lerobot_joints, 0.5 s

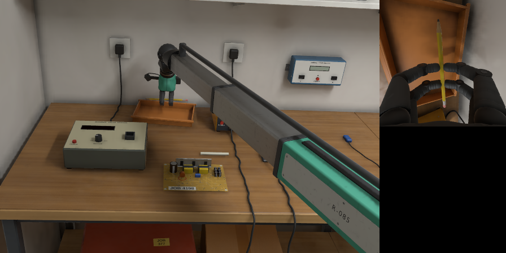R joints 68 308 308 -9 -72 27, 451 -1103 60, -2 -34 -94, -6 -94 34, 4, tips 18 -11 130, 18 9 130, -18 10 130, -18 -10 130. Torso joints 821. Camera 472 464 756, -7 -89 -46, -100 5 6
{"j1.pos": 68.3, "j2.pos": 308.2, "j3.pos": 308.2, "j4.pos": -8.6, "j5.pos": -71.9, "j6.pos": 26.5, "grip.pos": 3, "thumb_x.pos": 18.4, "thumb_y.pos": -11.4, "thumb_z.pos": 130.1, "index_x.pos": 18.4, "index_y.pos": 8.6, "index_z.pos": 130.0, "middle_x.pos": -18.4, "middle_y.pos": 9.6, "middle_z.pos": 130.2, "ring_x.pos": -18.4, "ring_y.pos": -9.8, "ring_z.pos": 130.1, "t1.pos": 821.1}

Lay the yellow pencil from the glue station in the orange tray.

{"j1.pos": 68.3, "j2.pos": 308.1, "j3.pos": 308.1, "j4.pos": -8.7, "j5.pos": -71.9, "j6.pos": 26.6, "grip.pos": 0, "thumb_x.pos": 18.4, "thumb_y.pos": -10.3, "thumb_z.pos": 129.3, "index_x.pos": 18.4, "index_y.pos": 6.7, "index_z.pos": 129.0, "middle_x.pos": -18.4, "middle_y.pos": 5.9, "middle_z.pos": 128.5, "ring_x.pos": -18.4, "ring_y.pos": -6.7, "ring_z.pos": 129.1, "t1.pos": 772.8}
